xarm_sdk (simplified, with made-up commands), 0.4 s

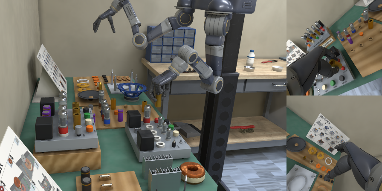R 541 -377 375, 0 0 -100, 100 0 0, 96, tips 15 -12 123, 21 106 124, 4 106 125, -13 107 122, -28 104 102. L 373 295 158, 0 0 -100, -100 0 0, 19, tips 15 -30 124, 24 -64 125, 5 -65 125, -10 -42 56, -22 -42 51. Base. Camera 774 1481 595, -25 -91 -33, -97 25 6
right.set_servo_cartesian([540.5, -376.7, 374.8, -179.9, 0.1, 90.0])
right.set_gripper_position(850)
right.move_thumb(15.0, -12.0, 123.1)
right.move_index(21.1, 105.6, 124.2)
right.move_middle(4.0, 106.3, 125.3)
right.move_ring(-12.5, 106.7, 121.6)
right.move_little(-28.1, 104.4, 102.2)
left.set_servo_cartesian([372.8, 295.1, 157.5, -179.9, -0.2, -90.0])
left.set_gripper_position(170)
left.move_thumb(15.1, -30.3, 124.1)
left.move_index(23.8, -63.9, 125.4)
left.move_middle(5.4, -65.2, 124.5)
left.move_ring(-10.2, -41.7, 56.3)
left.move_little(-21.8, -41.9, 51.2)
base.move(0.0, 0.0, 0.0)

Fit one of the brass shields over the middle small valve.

right.set_servo_cartesian([540.6, -376.2, 374.9, -179.9, 0.1, 90.0])
right.move_thumb(14.9, -12.0, 123.1)
left.set_servo_cartesian([377.4, 383.8, 156.7, -180.0, 0.0, -89.9])
left.set_gripper_position(40)
left.move_thumb(17.0, -49.2, 118.0)
left.move_index(22.3, -54.1, 122.4)
left.move_middle(5.3, -56.8, 121.2)
left.move_ring(-10.2, -43.3, 55.6)
left.move_little(-21.3, -41.5, 51.7)
base.move(0.2, 0.1, 0.0)
